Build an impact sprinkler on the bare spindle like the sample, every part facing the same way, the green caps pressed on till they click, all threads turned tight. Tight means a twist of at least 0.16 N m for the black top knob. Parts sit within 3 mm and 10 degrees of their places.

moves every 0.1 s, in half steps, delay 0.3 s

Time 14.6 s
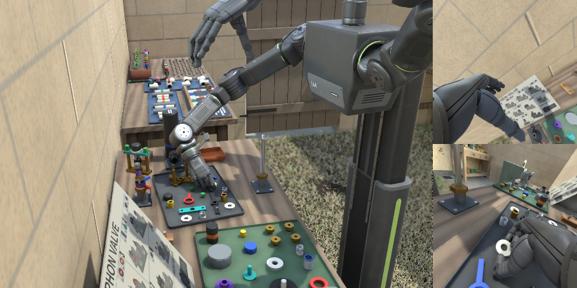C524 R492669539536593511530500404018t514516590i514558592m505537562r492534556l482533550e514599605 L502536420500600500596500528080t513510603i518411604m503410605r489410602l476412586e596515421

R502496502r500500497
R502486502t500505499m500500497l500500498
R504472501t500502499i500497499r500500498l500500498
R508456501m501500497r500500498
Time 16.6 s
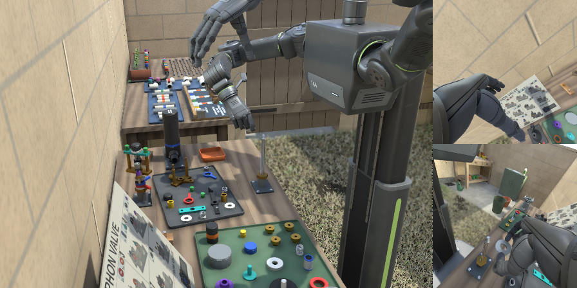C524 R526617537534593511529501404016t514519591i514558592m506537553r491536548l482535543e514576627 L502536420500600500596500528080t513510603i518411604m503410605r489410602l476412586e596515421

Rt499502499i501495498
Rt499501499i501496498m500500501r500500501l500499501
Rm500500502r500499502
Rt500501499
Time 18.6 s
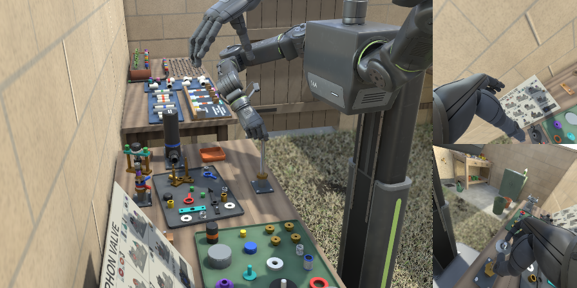C524 R534627536536593510529499404016t514519591i514558591m506537555r491535549l482534545e516581627 L502536420500600500596500528080t513510603i518411604m503410605r489410602l476412586e596515421

R502566502
R502572502
R504574503t500502499i501495498
R504570503i501494498m500500499r500500499
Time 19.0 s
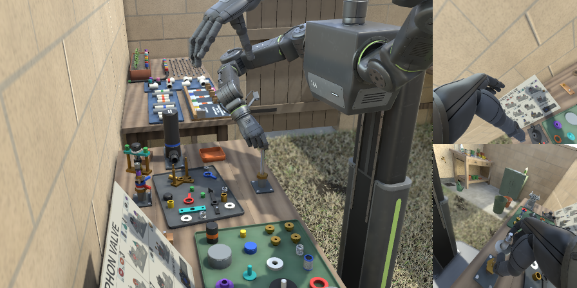C524 R534635536536593510529499404016t514519591i514558591m506537556r491535550l482534545e517585626 L502536420500600500596500528080t513510603i518411604m503410605r489410602l476412586e596515421

R504566503t500503499m500500498r500501498l500500499
R502558502t500504499i501493498
R502550502i501492497m500500498r500501498l500501498
R502540502t500505498
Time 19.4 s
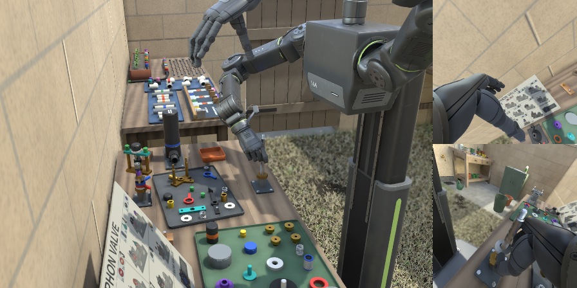C524 R534645536536593510529499404016t514519591i515558592m506537556r491535550l482534545e518589625 L502536420500600500596500528080t513510603i518411604m503410605r489410602l476412586e596515421

R502532502
R502522502
R502514502t500503499i500494498
Rt500501499i500496499l500499501
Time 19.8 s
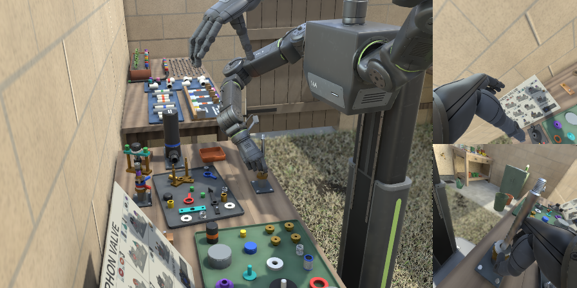C524 R534654536536593510529499404016t514519591i514558592m506537553r492536547l482535543e520593624 L502536420500600500596500528080t513510603i518411604m503410605r489410602l476412586e596515421

Rm500500501r500499501
Rm500500502r500499502l501499502
Ri501495498
hold
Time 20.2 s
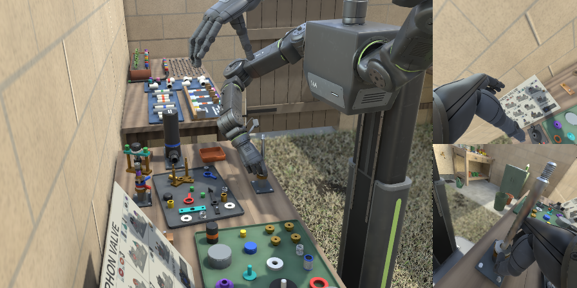C524 R534656536536593510529499404016t514519591i514558592m506537553r492536547l482535543e520594623 L502536420500600500596500528080t513510603i518411604m503410605r489410602l476412586e596515421

hold
Rt500501500i500498499
Rt500501500i499500500
Rt500499500i500501500
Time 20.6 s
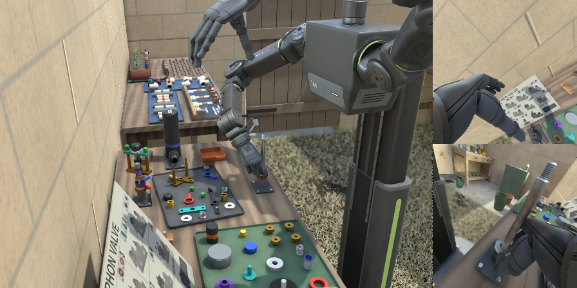C524 R534656536536593510529499404016t514519591i514558592m506537555r492535549l482534545e520594623 L502536420500600500596500528080t513510603i518411604m503410605r489410602l476412586e596515421

Rt500498500i500502500
Rt500497500i500503500
Rt499495500i499505500m500500501r500500501l500500501
Ri499506500m500499504r500499502
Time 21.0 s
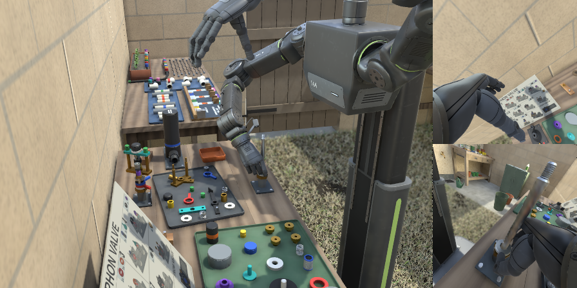C524 R534656536536593510529499404017t514519591i514559592m506537555r492535549l482534545e520594623 L502536420500600500596500528080t513510603i518411604m503410605r489410602l476412586e596515421

Rm499500505r500498503
Rm499500505r500498503l500500501
Rt500499500l500500501
R502494500m500500502r500500502l500500501
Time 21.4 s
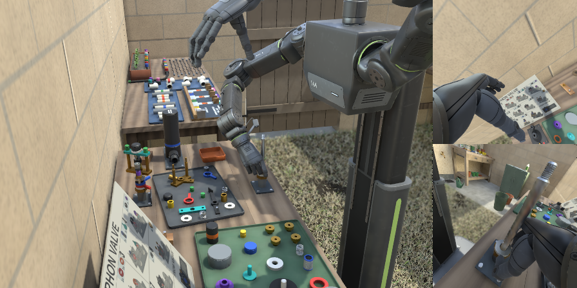C524 R534656536536593510529499404024t513514591i513565592m506537557r492535551l482534546e520594623 L502536420500600500596500528080t513510603i518411604m503410605r489410602l476412586e596515421

R500484500502500500500l500500501
R487474496l500500501
R463472490r500500501l500500501
R440474482r500501501l501499503e476486476
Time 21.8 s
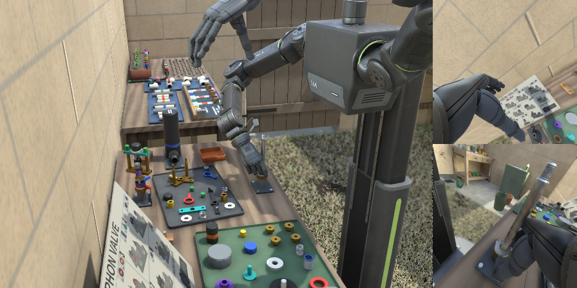C524 R534656536536593510529499404026t513513591i513566592m505537562r492533554l482534547e520594623 L502536420500600500596500528080t513510603i518411604m503410605r489410602l476412586e596515421

R421478476e472488465
R416488469e471494454
R416498459e472504440
R416508447e472510426
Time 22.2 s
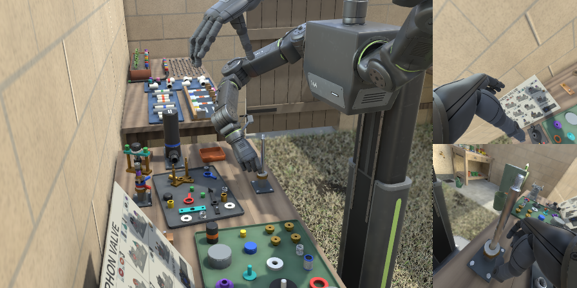C524 R528652534536593511529500404026t513513591i513566592m505537562r492534555l482533549e518592622 L502536420500600500596500528080t513510603i518411604m503410605r489410602l476412586e596515421

R415514439e472514412
R415516437500500500500e475512407
R421516440
R432514448
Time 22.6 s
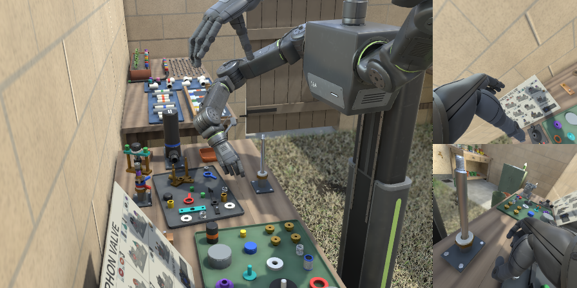C524 R513652527536593511529500404026t513513591i513566592m505537562r492534555l482533550e513592613 L502536420500600500596500528080t513510603i518411604m503410605r489410602l476412586e596515421

R446512458
R462508473
R478504486
hold
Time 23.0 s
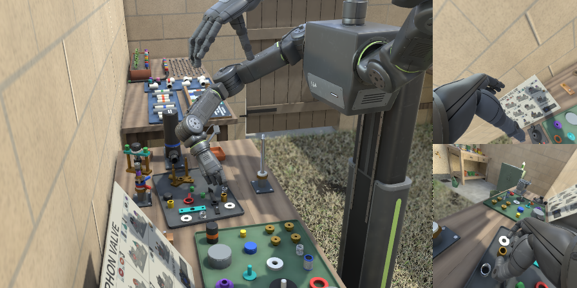C524 R501654518537592511529500404026t513513591i513566592m505537562r492534555l482533550e510594599 L502536420500600500596500528080t513510603i518411604m503410605r489410602l476412586e596515421

hold
hold
hold
R518512503t501505500i501495500
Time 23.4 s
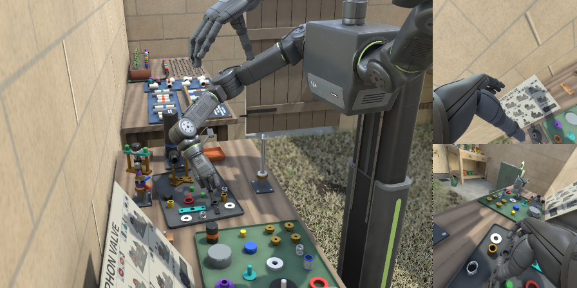C524 R497655515536593511529500404026t513513591i513566592m505537562r492534555l482533550e509595592 L502536420500600500596500528080t513510603i518411604m503410605r489410602l476412586e596515421

R530526503t500503500i500497499
R536542502t500501500
R530548503i500499500
R522548502t500501499i501496499r500500499l500500499
R512540502500500502500t500502500i500498500r500499500l500499500
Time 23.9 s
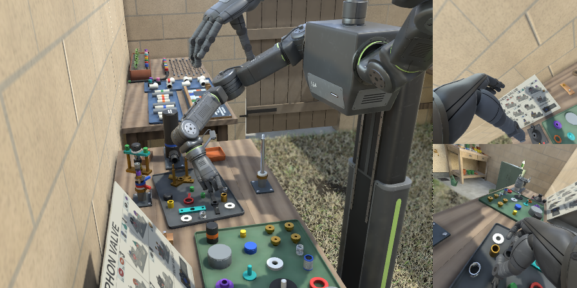C524 R499658515536593511529500404022t514516591i513563591m505537562r492534555l482533550e510596593 L502536420500600500596500528080t513510603i518411604m503410605r489410602l476412586e596515421

R506526503t500502500i500498500
Ri500501500r500500501
Ri500501500
R502500502l500501500
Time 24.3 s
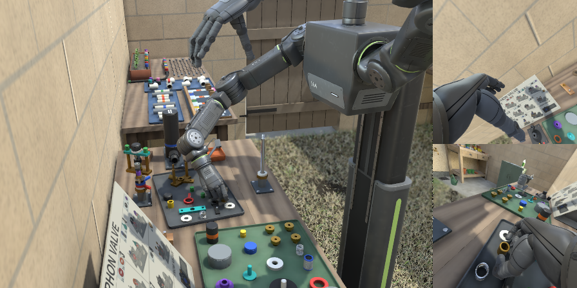C524 R502665515536593511529500404020t513516590i514560591m505537562r492534555l482533550e512600592 L502536420500600500596500528080t513510603i518411604m503410605r489410602l476412586e596515421

hold
hold
hold
Rt501505500i500495501
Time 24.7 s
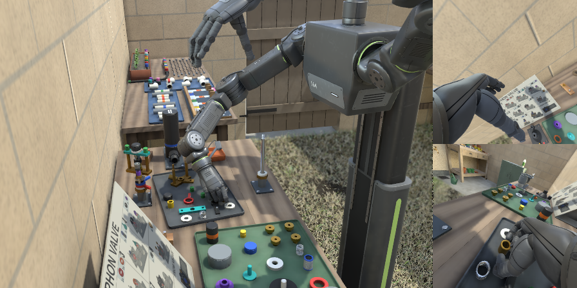C524 R502666515535593511529500404019t513517590i514561591m505537562r492534556l482533550e512600592 L502536420500600500596500528080t513510603i518411604m503410605r489410602l476412586e596515421

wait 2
Ri501495500
Rt500501500i501494500
Rt500502500
Rt500503500i500494500
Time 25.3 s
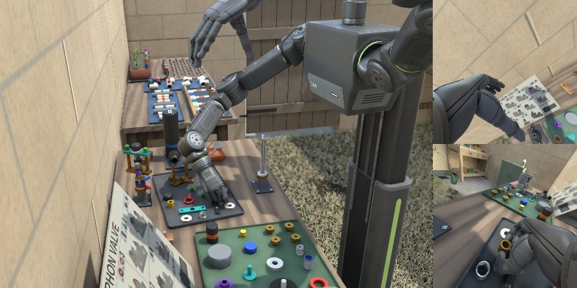C524 R502666515535593511529500404013t514522591i514557592m505537562r492534556l482533550e512600592 L502536420500600500596500528080t513510603i518411604m503410605r489410602l476412586e596515421

Rt500500499i500498498
Rt501504498i501495497m500500499r500500498l500500499
Rt501507496i502493495m500500497l500500498
R502494502t501508497r500500497
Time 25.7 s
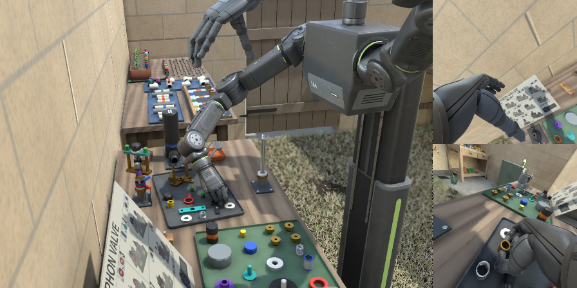C524 R502666515535593511529500404009t514523591i515552593m505537562r492534556l482533550e512600592 L502536420500600500596500528080t513510603i518411604m503410605r489410602l476412586e596515421

R502486502t500508497i501491496m500500497l501500498
R504474503m500500497r500500498l501500498
R505462505r500500498e490480512
R511446508t501508497m500500497r500500498l500500498e486472522
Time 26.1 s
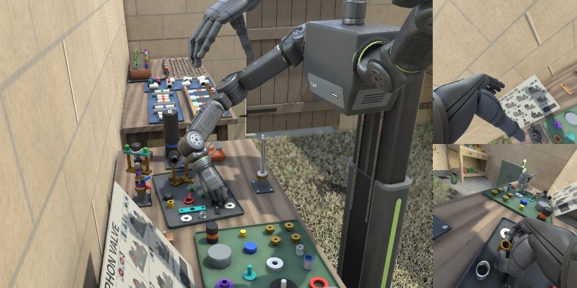C524 R502666515535593511529500404008t515524590i516552592m505537559r492534554l482533548e512600592 L502536420500600500596500528080t513510603i518411604m503410605r489410602l476412586e596515421

R516428511
R522408516m500500498r500500498l500500498
R527388519m500500498r500500498
R536374525
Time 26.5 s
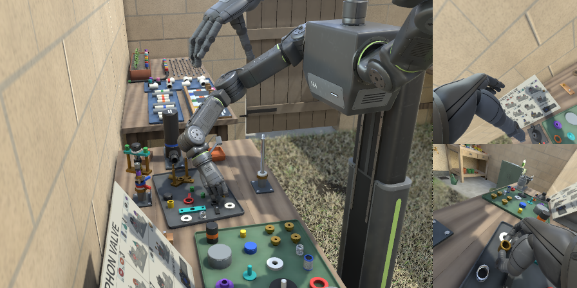C524 R503661515535593511529500404008t514524590i515552592m505537556r492534551l483533546e511597595 L502536420500600500596500528080t513510603i518411604m503410605r489410602l476412586e596515421

R546366530e488440559
R556368538m500501499r500501499l500501499e493440564
R571380549e502444569
R582400557e510452571
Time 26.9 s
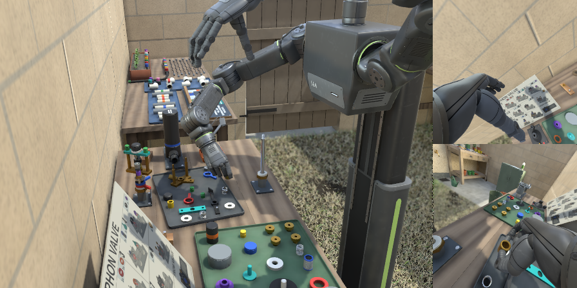C524 R507645518535593511529500404008t514524591i515552592m505537554r492534549l482533545e509591603 L502536420500600500596500528080t513510603i518411604m503410605r489410602l476412586e597515421

R589426560
R588448558r499501499l500501499
R580464554
R567476546
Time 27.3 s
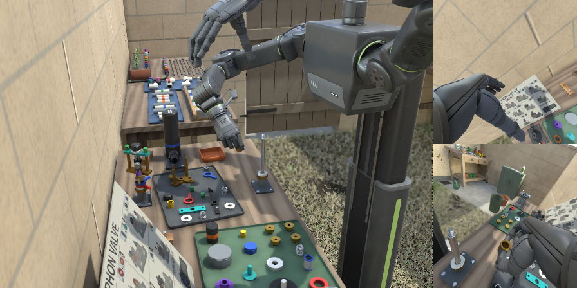C524 R517625524534593511528500404008t515524591i515552592m505538553r492534548l482534544e509581614 L502536420500600500596500528080t513510603i518411604m503410605r489410602l476412586e596515421

R555488536
R538494525
R522498514
hold
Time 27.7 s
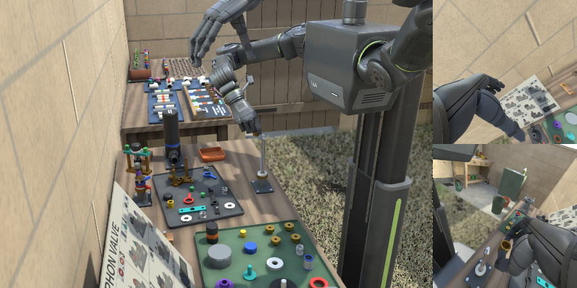C524 R530618533535593511529500404008t515524591i515552592m505538553r491535547l482535543e513577624 L502536420500600500596500528080t513510603i518411604m503410605r489410602l476412586e596515421

hold
hold
R504504501
R504508501
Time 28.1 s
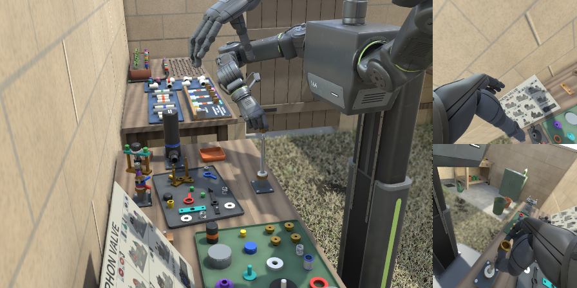C524 R534617536535593511529500404008t515524591i515552592m505538553r491535547l482535543e514577627 L502536420500600500596500528080t513510603i518411604m503410605r489410602l476412586e596515421

R504510501
R502510500
R502510500
R502512500
R502514502
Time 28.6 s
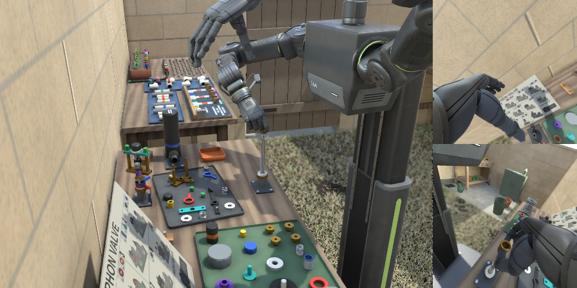C524 R535618536535593511529500404008t515524591i515552592m505538553r491535547l482535543e515578627 L502536420500600500596500528080t513510603i518411604m503410605r489410602l476412586e596515421

R502516502502500502500
R502520502
R502522500
R502528500
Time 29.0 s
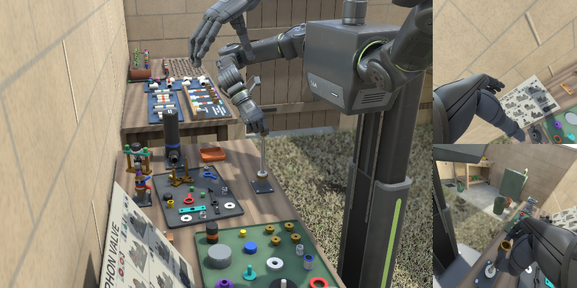C524 R535620536536593511529500404008t515524591i515552592m505538553r491535547l482535543e515579627 L502536420500600500596500528080t513510603i518411604m503410605r489410602l476412586e596515421

R502532500
R502540502
R504546503
R504556503
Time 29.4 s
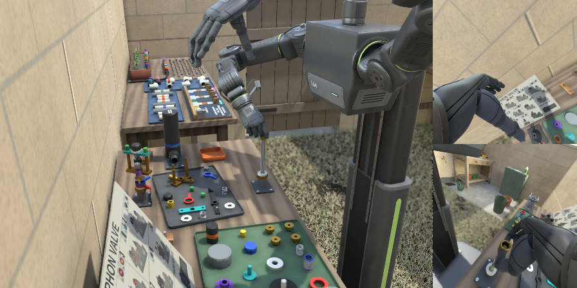C524 R535624536535593512529501404008t515524591i515552592m505538553r491535547l482535543e515580626 L502536420500600500596500528080t513510603i518411604m503410605r489410602l476412586e596515421

R504564501
R504570501e506524491
R504572503
R504568501
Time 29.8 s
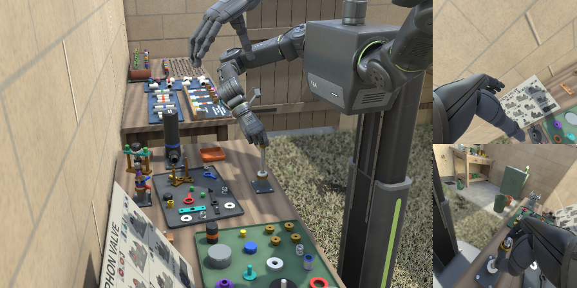C524 R535631536535593512529501404008t514524591i515552592m505538553r491535547l482535543e516583626 L502536420500600500596500528080t513510603i518411604m503410605r489410602l476412586e596515421

R504562501
R504552501
R504546503
R504536501
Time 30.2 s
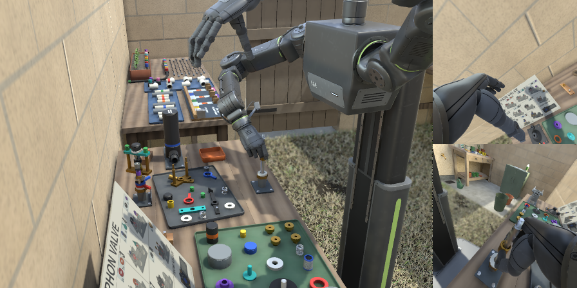C524 R535643536535593512529501404008t514524591i515552592m505538553r491535547l482535543e517587625 L502536420500600500596500528080t513510603i518411604m503410605r489410602l476412586e596515421

R504528501
R504518501
hold
R502504500
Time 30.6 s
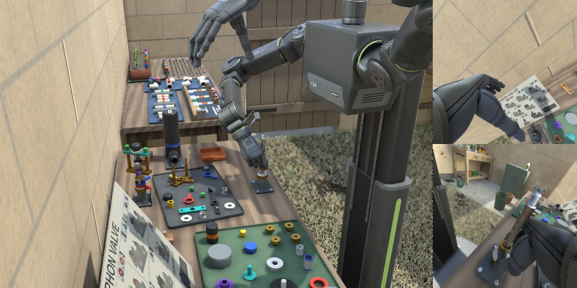C524 R535651536535593512529501404008t514524591i515552592m505538553r491535547l482535543e518591623 L502536420500600500596500528080t513510603i518411604m503410605r489410602l476412586e596515421

hold
hold
hold
Rt500504498i501495498
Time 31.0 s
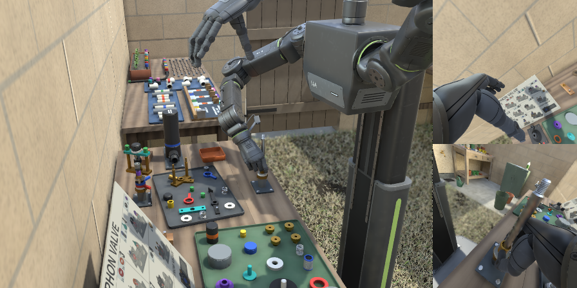C524 R535653536535593512529501404008t514524591i515552592m505538553r491535547l482535543e519592623 L502536420500600500596500528080t513510603i518411604m503410605r489410602l476412586e596515421

Rt499500500i500499500
Rt500499500i500501500
Rt500498500i500502500
Rt500497500i500502500
Rt500497500i500503500
R502500502t499493500i499508499m500499503r500499502l500498502
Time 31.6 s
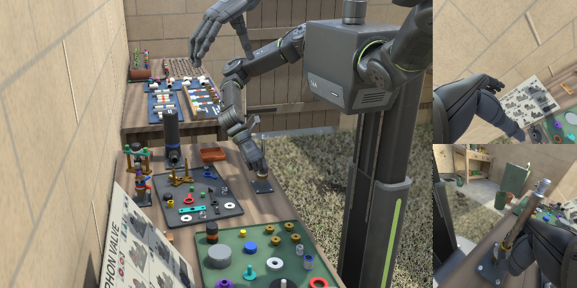C524 R535653536535593512529501404010t514523591i515553592m505538553r491535547l482535543e519592623 L502536420500600500596500528080t513510603i518411604m503410605r489410602l476412586e596515421

Rt500496499m500498506r500499505l501498503
R502500502t500498500m500498506l500499504
Rm500500505l500499503
R502494500498500500500t500501500m500501504r500500502
